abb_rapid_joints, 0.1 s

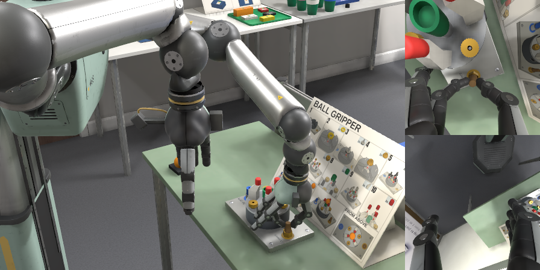R joints 151 62 -130 138 -82 28 69, 361 -303 396, 0 0 -100, 0 100 0, 126, tips 0 -75 145, 23 74 147, 0 74 147, -23 74 147. L joints 82 -10 -128 49 -65 18 -26, 571 19 58, -7 13 -99, 100 1 -7, 9, tips 0 15 144, 23 -79 144, 0 -12 146, -23 -89 140. Torso joints 814. Base. Camera 440 -1092 897, -6 88 -46, 100 5 -4
T_ROB_R: MoveAbsJ [150.5,61.7,-130.0,138.5,-81.6,28.4,69.2], vmax, fine, tool0;
T_ROB_R: g_MoveTo 126.1;
T_ROB_R: Set_thumb [0.0,-75.3,145.1];
T_ROB_R: Set_index [23.0,73.7,146.7];
T_ROB_R: Set_middle [0.0,73.7,146.7];
T_ROB_R: Set_ring [-23.0,73.6,146.7];
T_ROB_L: MoveAbsJ [82.3,-9.5,-128.0,48.5,-64.7,17.5,-26.5], vmax, fine, tool0;
T_ROB_L: g_MoveTo 9.5;
T_ROB_L: Set_thumb [0.0,14.8,144.3];
T_ROB_L: Set_index [23.0,-78.8,144.4];
T_ROB_L: Set_middle [0.0,-12.4,146.2];
T_ROB_L: Set_ring [-23.0,-88.6,140.4];
Set_torso [813.6];
Set_base [0.0,0.0,0.0];

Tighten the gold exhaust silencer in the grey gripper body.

T_ROB_R: Set_index [23.0,73.6,146.8];
T_ROB_L: MoveAbsJ [82.4,-9.5,-128.1,48.6,-64.6,17.7,-27.0], vmax, fine, tool0;
T_ROB_L: g_MoveTo 3.9;
T_ROB_L: Set_thumb [0.0,13.7,143.8];
T_ROB_L: Set_index [23.0,-78.4,144.6];
T_ROB_L: Set_middle [0.0,-11.0,145.8];
T_ROB_L: Set_ring [-23.0,-88.7,140.5];
Set_base [0.0,-0.1,0.0];
